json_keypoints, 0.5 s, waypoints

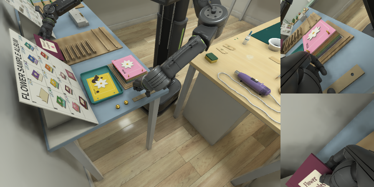R 693 -274 901, 31 95 -5, 70 -27 -66, 0, tips 13 36 104, 19 45 105, 4 45 105, -9 36 47, -18 35 43. L 511 336 825, 0 0 -100, 19 98 0, 17, tips 14 -19 90, 14 -60 92, 6 -36 62, -8 -33 55, -18 -33 50. Base. Camera 845 656 1368, -45 -46 -77, -72 69 1
{"right": {"points": [656.0, -387.9, 907.9, 686.0, -271.3, 908.0, 700.0, -276.6, 894.8], "thumb": [12.8, 35.8, 104.0], "index": [18.9, 45.5, 105.3], "middle": [4.3, 44.8, 105.0], "ring": [-8.6, 36.1, 46.9], "little": [-18.2, 34.7, 42.5]}, "left": {"points": [511.6, 336.6, 944.7, 515.0, 354.3, 824.7, 507.8, 318.0, 824.8], "thumb": [14.0, -18.5, 90.4], "index": [14.2, -60.1, 91.8], "middle": [5.6, -36.3, 62.0], "ring": [-8.0, -33.3, 55.4], "little": [-17.9, -33.1, 49.8]}, "base": [0.0, 0.0, 0.000]}

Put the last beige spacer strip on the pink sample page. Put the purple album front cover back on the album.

{"right": {"points": [656.1, -387.7, 907.9, 686.1, -271.0, 908.1, 700.1, -276.3, 894.9], "thumb": [16.7, 69.1, 83.8], "index": [15.7, 26.7, 95.4], "middle": [4.2, 29.7, 96.6], "ring": [-8.9, 35.5, 46.6], "little": [-17.8, 34.7, 42.4]}, "left": {"points": [512.3, 335.6, 918.7, 516.5, 354.8, 798.8, 509.2, 317.8, 798.6], "thumb": [14.0, -18.5, 90.3], "index": [13.9, -60.9, 91.8], "middle": [5.6, -36.3, 62.1], "ring": [-8.0, -33.3, 55.5], "little": [-17.6, -33.2, 49.2]}, "base": [0.1, 0.0, 0.000]}
